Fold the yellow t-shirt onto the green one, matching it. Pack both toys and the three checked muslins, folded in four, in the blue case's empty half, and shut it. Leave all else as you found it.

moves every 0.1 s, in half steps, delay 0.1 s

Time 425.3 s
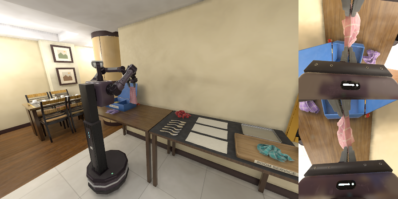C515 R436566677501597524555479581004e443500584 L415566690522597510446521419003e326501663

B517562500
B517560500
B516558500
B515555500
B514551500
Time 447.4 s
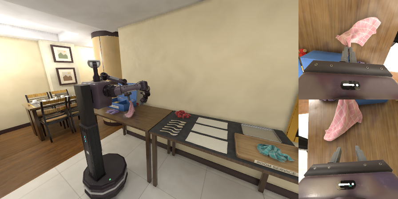C515 R465622629453582532556500583045e480541534 L422617661514599499443507418003e341523650

R541468453 L560552502495506503500
R541468453 L560552504495508503500
R538468455 L556550504494508503500
R527474463 L550554505496508501500
R511486481 L544566506498510500500
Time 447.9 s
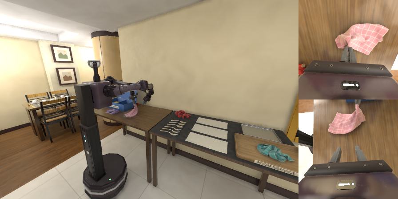C515 R477614616453582532556500583045e480538524 L439632662509599492437500422003e363538641

L535576507500510500500
L533578509502510500500
L526556504502508498537
L513516496
L486482496502504498500
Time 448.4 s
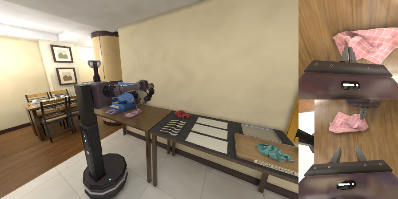C515 R477614616453582532556500583045e480538524 L448648664509599491431500427003e376557628

L459452486502510500500
L445432476502516502500
L444424470503518505500
L436446469503518505500
L420492467501516504500
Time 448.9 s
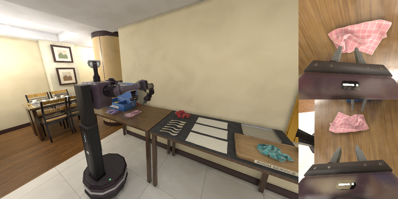C515 R477614616453582532555500583045e480538524 L436632658506600494422501438040e362536642

L410528466502516502500
L408538467502516502500e441492536
L408536467502514502500e446492529
L410536466502514502500e450500526
L429528472500512502500e461502519
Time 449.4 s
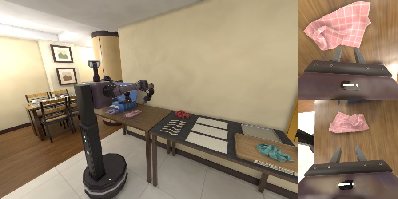C515 R477614616453582532555500583045e480538524 L411642649503600495413501450040e344533653

L461514487
L488502496500502500500
hold
hold
L498498500
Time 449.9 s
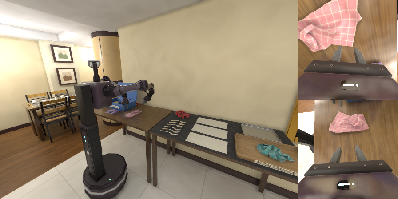C515 R477614616453582532556500583045e480538524 L407643648503600495412500452040e341533654

hold
R496496501 L497500504
L497500504
R496498501
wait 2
L496524499500502500500
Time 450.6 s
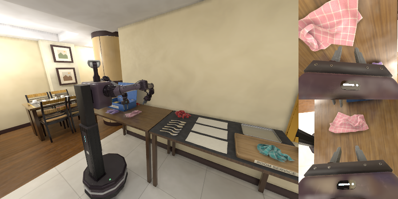C515 R477614617453582532556500583045e480538524 L407644648503600495412500452040e341533654

L496552501500504500500e514544504
L495562503500506500500e511554506
L495558503500506500500e514548502
L496540501e514532498
L496524499e510520497
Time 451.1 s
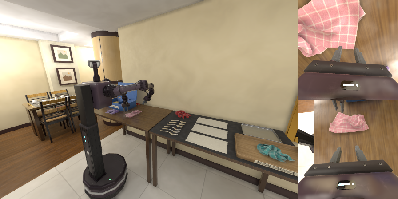C515 R477614617453582532556500583045e480538524 L406658649502600495410499456040e344544655

L498516498e506516499
L498516498
L498516500
L496516499
L496508499
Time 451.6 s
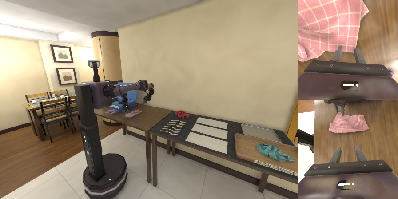C515 R477614616453582532556500583045e480538524 L406663649502600495410500456040e345548655

hold
hold
L496502499500500500494
hold
hold
hold
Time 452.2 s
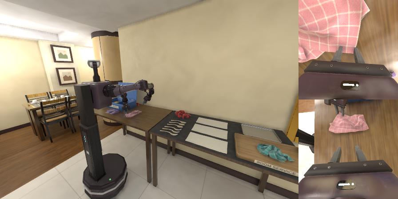C515 R477614616453582532556500583045e480538524 L406663649502600495410500456034e345548655

L496502499500500500497
hold
hold
L496502499500500500495
hold
